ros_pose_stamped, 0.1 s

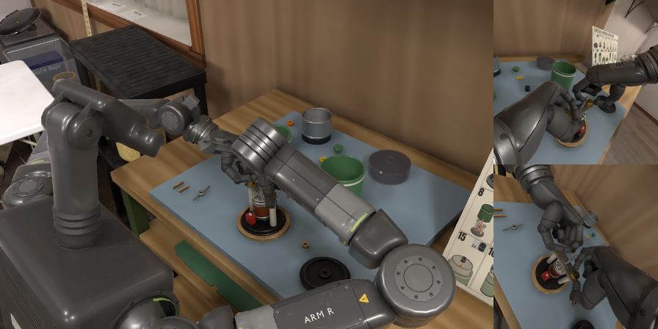R 437 -33 107, 0 0 -100, 88 48 0, 9, tips 12 31 106, 23 64 109, 6 45 70, -10 41 62, -22 41 56. L 433 21 114, -34 -75 -58, -91 42 -1, 0, tips 20 -41 104, 19 -53 105, 7 -43 69, -10 -41 61, -22 -40 56. Base. Camera -84 -587 745, 52 62 -59, 74 -67 -6
right_pose: {position: {x: 0.4373, y: -0.0334, z: 0.1071}, orientation: {x: 0.510, y: 0.860, z: -0.002, w: 0.000}}
right_gripper: {position: 0.0087}
right_thumb: {thumb_x: 0.0125, thumb_y: 0.0309, thumb_z: 0.1058}
right_index: {index_x: 0.0233, index_y: 0.0645, index_z: 0.1088}
right_middle: {middle_x: 0.0060, middle_y: 0.0447, middle_z: 0.0699}
right_ring: {ring_x: -0.0101, ring_y: 0.0414, ring_z: 0.0619}
right_little: {little_x: -0.0218, little_y: 0.0407, little_z: 0.0558}
left_pose: {position: {x: 0.4333, y: 0.0211, z: 0.1139}, orientation: {x: 0.477, y: -0.749, z: 0.253, w: 0.386}}
left_gripper: {position: 0.0000}
left_thumb: {thumb_x: 0.0195, thumb_y: -0.0410, thumb_z: 0.1040}
left_index: {index_x: 0.0194, index_y: -0.0529, index_z: 0.1048}
left_middle: {middle_x: 0.0067, middle_y: -0.0434, middle_z: 0.0687}
left_ring: {ring_x: -0.0101, ring_y: -0.0407, ring_z: 0.0613}
left_little: {little_x: -0.0217, little_y: -0.0398, little_z: 0.0555}
base: {forward: 0.0000, left: 0.0000, turn_left: 0.000}

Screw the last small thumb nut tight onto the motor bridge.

right_pose: {position: {x: 0.4378, y: -0.0337, z: 0.1072}, orientation: {x: 0.510, y: 0.860, z: -0.002, w: 0.000}}
right_gripper: {position: 0.0027}
right_thumb: {thumb_x: 0.0045, thumb_y: 0.0349, thumb_z: 0.1058}
right_index: {index_x: 0.0293, index_y: 0.0595, index_z: 0.1088}
right_middle: {middle_x: 0.0060, middle_y: 0.0447, middle_z: 0.0692}
right_ring: {ring_x: -0.0101, ring_y: 0.0414, ring_z: 0.0620}
right_little: {little_x: -0.0211, little_y: 0.0408, little_z: 0.0550}
left_pose: {position: {x: 0.4322, y: 0.0207, z: 0.1069}, orientation: {x: 0.478, y: -0.748, z: 0.248, w: 0.388}}
left_gripper: {position: 0.0003}
left_thumb: {thumb_x: 0.0175, thumb_y: -0.0402, thumb_z: 0.1050}
left_index: {index_x: 0.0193, index_y: -0.0536, index_z: 0.1068}
left_middle: {middle_x: 0.0066, middle_y: -0.0436, middle_z: 0.0684}
left_ring: {ring_x: -0.0101, ring_y: -0.0407, ring_z: 0.0614}
left_little: {little_x: -0.0213, little_y: -0.0399, little_z: 0.0556}
base: {forward: 0.0002, left: -0.0001, turn_left: 0.000}
